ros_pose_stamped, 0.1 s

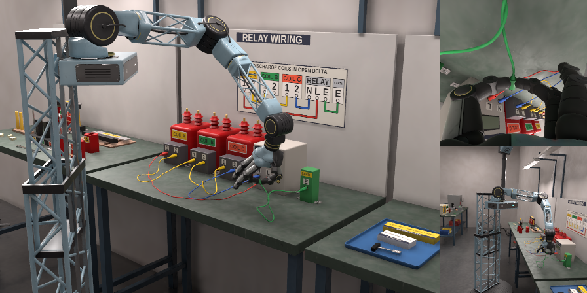R 640 171 94, -22 35 -91, -97 -16 17, 6, tips 0 -17 157, 30 96 176, 0 12 160, -30 93 177. Base. Camera 459 -1898 763, 1 97 -24, 100 -1 0
pose: {position: {x: 0.6397, y: 0.1713, z: 0.0942}, orientation: {x: -0.735, y: 0.645, z: 0.202, w: 0.061}}
gripper: {position: 0.0057}
thumb: {thumb_x: 0.0000, thumb_y: -0.0171, thumb_z: 0.1569}
index: {index_x: 0.0303, index_y: 0.0961, index_z: 0.1757}
middle: {middle_x: 0.0000, middle_y: 0.0118, middle_z: 0.1601}
ring: {ring_x: -0.0303, ring_y: 0.0930, ring_z: 0.1769}
base: {forward: 0.0000, left: 0.0000, turn_left: 0.000}

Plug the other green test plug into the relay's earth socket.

pose: {position: {x: 0.6406, y: 0.1871, z: 0.0932}, orientation: {x: -0.642, y: 0.733, z: 0.215, w: 0.073}}
gripper: {position: 0.0000}
thumb: {thumb_x: 0.0000, thumb_y: 0.0028, thumb_z: 0.1429}
index: {index_x: 0.0303, index_y: 0.0949, index_z: 0.1763}
middle: {middle_x: 0.0000, middle_y: -0.0202, middle_z: 0.1342}
ring: {ring_x: -0.0303, ring_y: 0.0935, ring_z: 0.1768}
